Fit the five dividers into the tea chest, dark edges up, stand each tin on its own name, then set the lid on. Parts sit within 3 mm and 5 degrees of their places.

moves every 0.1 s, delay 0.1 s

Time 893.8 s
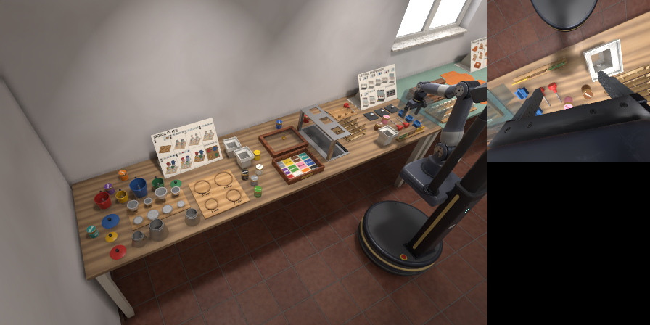C546 R798822669500600499407500463110e808723597

hold
R500497500
R500491500e500492500
R501484499e500483500
R501478499e500479499
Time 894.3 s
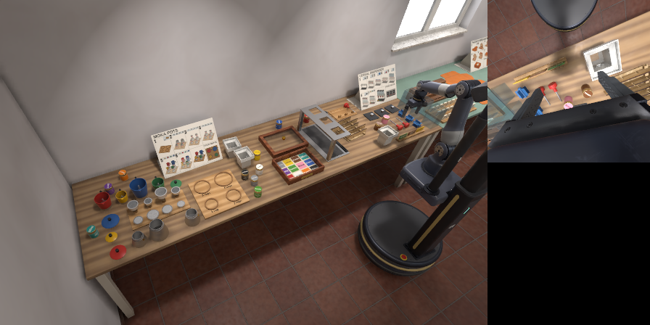C546 R798820669500600499407500463110e808722596

R501474500e500479498
R500475500e500479498
R500479500e500479500
R500481499e500479501
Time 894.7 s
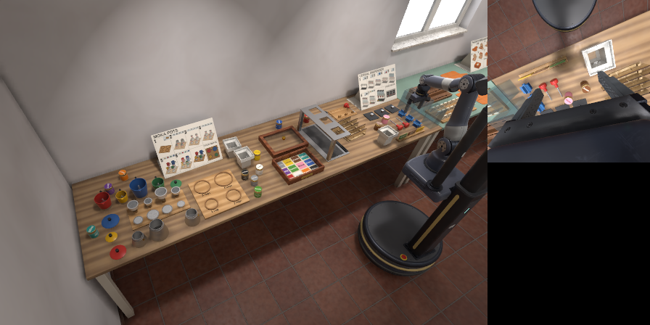C546 R798808669500600499407500463110e808710596

R501479499e500479500
R501479500e500480500
R500482500e500481501
R500489499e499483503
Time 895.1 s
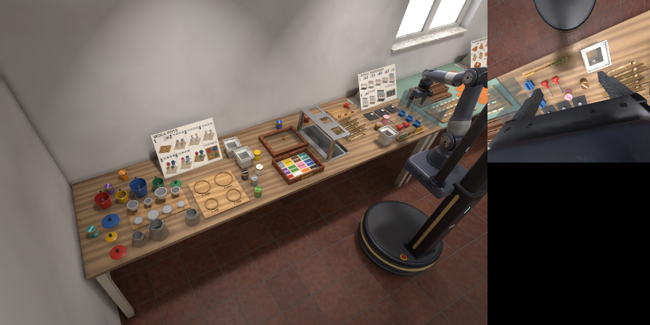C546 R798800669500600499407500463110e808703596

hold
R501500500
hold
hold
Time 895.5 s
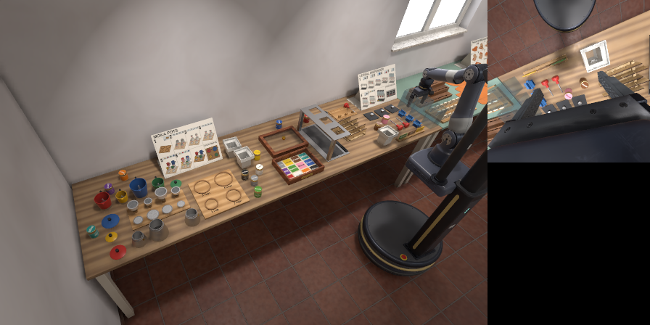C546 R798799669500600499407500463110e808699597

hold
B501501500
B503507501
B506517503
B510528504
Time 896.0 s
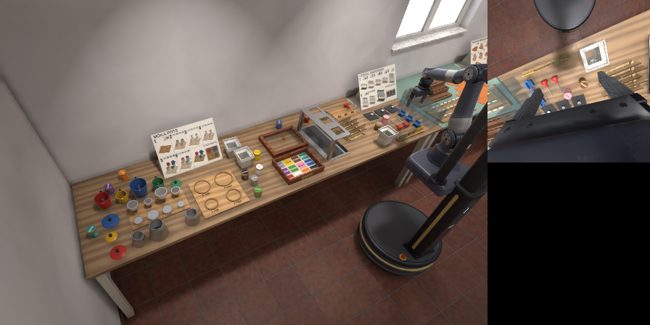C546 R796799669500600499407499463110e807699597

B514537505
B517544506
B519551507
B520555508
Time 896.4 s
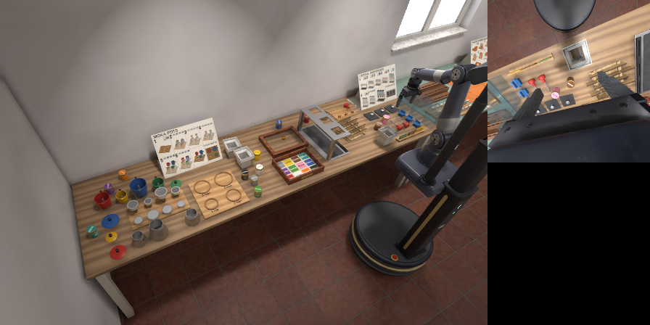C546 R772799668500600499408499461110e784699596

B522560509
B523561509
B523562508
B522560508
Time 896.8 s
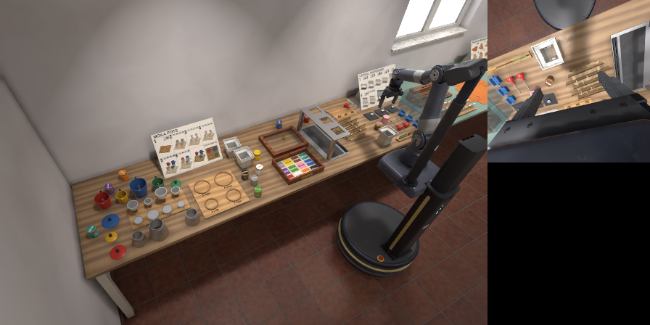C546 R744799667500600499409500459110e761699595

B521558508
B520553508
B517546507
B514538505
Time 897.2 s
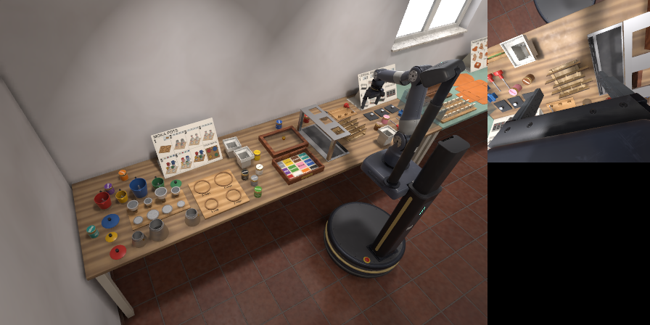C546 R712799664500600499410500456110e728699592

B511530504
B508521503
B504510502
hold
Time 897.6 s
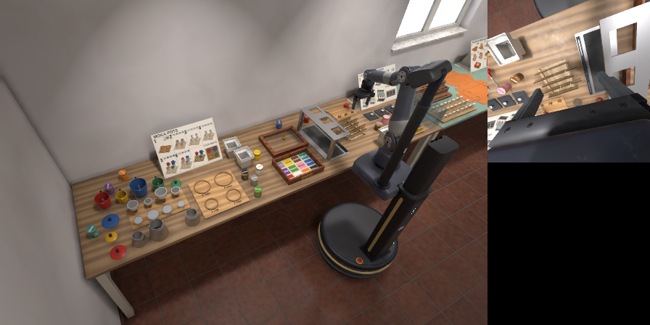C546 R701799662500600499410500455110e717699591

hold
hold
hold
hold
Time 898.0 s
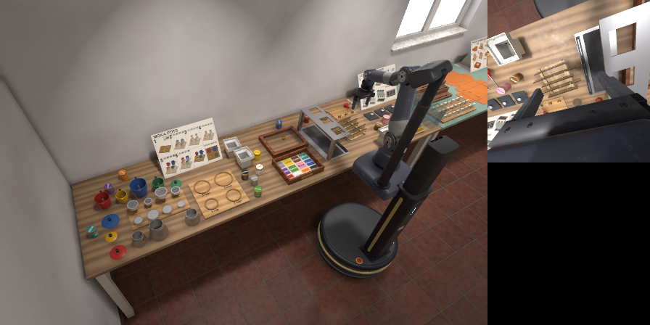C546 R701799662500600499410500455110e717699591

hold
R501501501500500500460
R501506506500502500460
R502512511500505500460
R502517516500510500460
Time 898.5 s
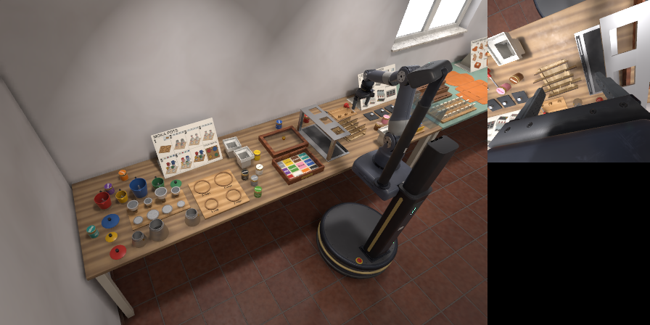C546 R701800664500600499409500457091e717700594

R502519518500514500460
R502519518501516500460
R503517516501517500460
R503516515500518500466
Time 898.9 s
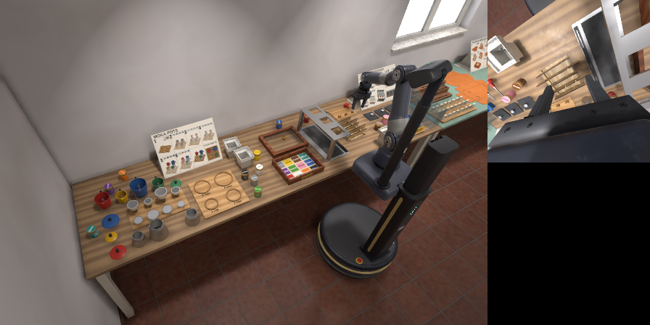C546 R702809672500600499403500478055e716704604

R502516515500518501500
R502516516501518501500
R502516515501517500500
R502517515501517500500
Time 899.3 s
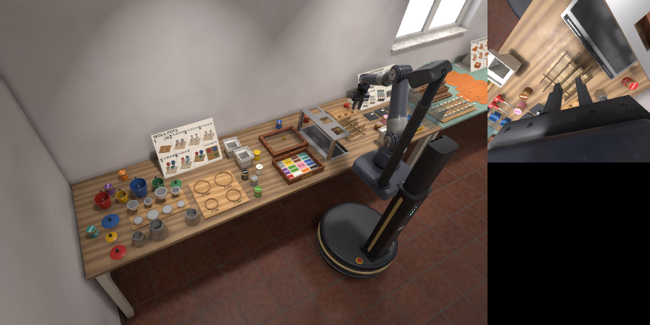C546 R703816679499600499400499505026e715709613

R502517515500517500500
R503516515500517500500
R503516515501518500500
R502516515501518500500
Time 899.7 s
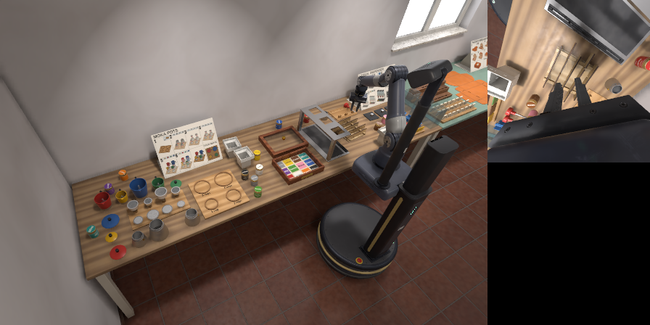C546 R704823685500600499404500528026e715714619

R502515515500517500500
R502516515500517500500
R502516515501517500500
R502516515501517500500
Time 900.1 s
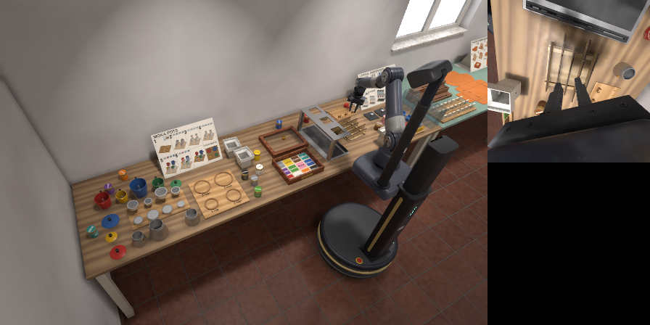C546 R705831693500600500417500556026e714722628

R503516515500517500500
R503516515500517500500
R502517515501517500500
R502519517501516500500
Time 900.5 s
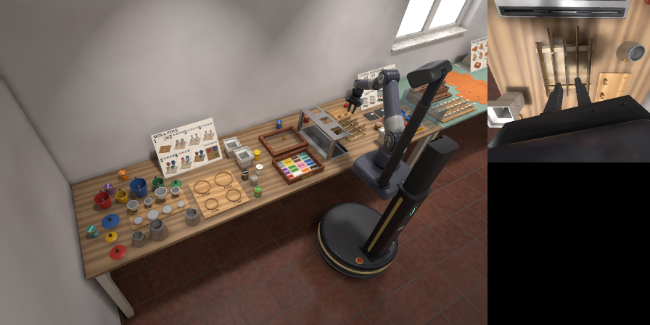C546 R706838699500600499432501573026e714727633

R503520519500514500500
R503518515500509500500
R501514510
R500510505
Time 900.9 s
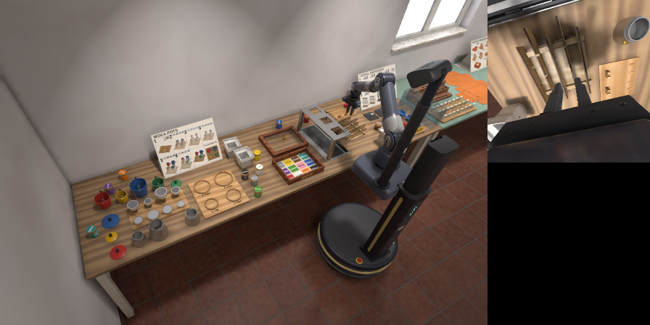C546 R707847708500600499449501586026e715738641

R500506501501500500500
R501504499
R501502499
R500501499
